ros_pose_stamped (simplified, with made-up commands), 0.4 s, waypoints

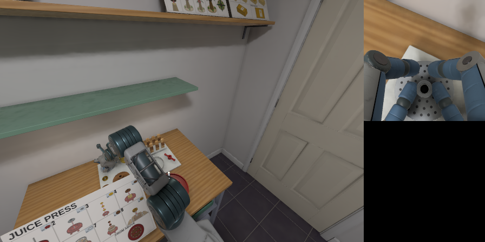R 793 225 48, 60 30 -74, -15 -87 -47, 29, tips 0 -22 155, 20 0 154, 0 26 156, -25 0 156. Base. Camera 14 114 782, 69 -46 -55, -55 -83 0
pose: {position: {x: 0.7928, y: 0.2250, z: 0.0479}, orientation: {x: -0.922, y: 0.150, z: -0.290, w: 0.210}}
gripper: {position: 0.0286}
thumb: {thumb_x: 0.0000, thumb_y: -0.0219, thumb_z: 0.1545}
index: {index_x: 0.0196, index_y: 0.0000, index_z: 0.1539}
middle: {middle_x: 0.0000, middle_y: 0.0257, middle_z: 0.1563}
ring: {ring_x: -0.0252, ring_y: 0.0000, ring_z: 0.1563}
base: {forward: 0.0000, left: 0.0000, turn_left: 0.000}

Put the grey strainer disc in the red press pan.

pose: {position: {x: 0.7929, y: 0.2251, z: 0.0499}, orientation: {x: -0.922, y: 0.150, z: -0.290, w: 0.210}}
gripper: {position: 0.0060}
thumb: {thumb_x: 0.0000, thumb_y: -0.0147, thumb_z: 0.1517}
index: {index_x: 0.0077, index_y: 0.0000, index_z: 0.1483}
middle: {middle_x: 0.0000, middle_y: 0.0061, middle_z: 0.1467}
ring: {ring_x: -0.0058, ring_y: 0.0000, ring_z: 0.1467}
base: {forward: 0.0001, left: 0.0000, turn_left: 0.000}
